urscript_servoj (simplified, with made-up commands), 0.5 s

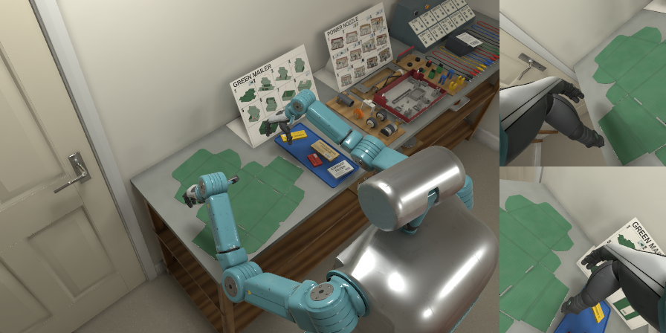R joints 69 10 -22 47 26 -78 0, 677 -217 179, -14 -2 -99, 97 18 -14, 85, tips 15 -3 125, 21 97 126, 4 97 125. L joints 53 11 -22 82 13 -98 28, 601 202 179, -14 -2 -99, -97 -17 14, 85, tips 15 3 125, 21 -97 126, 4 -97 125. Torso joints 356. Base. Camera -96 605 1336, 49 -42 -76, -66 -76 0
right: servoj([1.2112, 0.1675, -0.3879, 0.8180, 0.4527, -1.3686, -0.0080])
right: rq_move(29)
right: set_thumb([0.015, -0.003, 0.125])
right: set_index([0.021, 0.097, 0.126])
right: set_middle([0.004, 0.097, 0.125])
left: servoj([0.9262, 0.1961, -0.3786, 1.4361, 0.2186, -1.7126, 0.4862])
left: rq_move(30)
left: set_thumb([0.015, 0.003, 0.125])
left: set_index([0.021, -0.097, 0.126])
left: set_middle([0.004, -0.097, 0.125])
set_torso([0.356])
set_base([0.000, 0.000, 0.0000])

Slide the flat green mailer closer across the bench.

right: servoj([1.1929, 0.1834, -0.3607, 0.9469, 0.4334, -1.4398, 0.0143])
right: rq_move(28)
right: set_thumb([0.015, -0.004, 0.125])
left: servoj([0.9323, 0.1862, -0.3541, 1.5078, 0.1931, -1.7706, 0.4757])
left: rq_move(28)
set_torso([0.307])
set_base([0.000, 0.000, 0.0003])
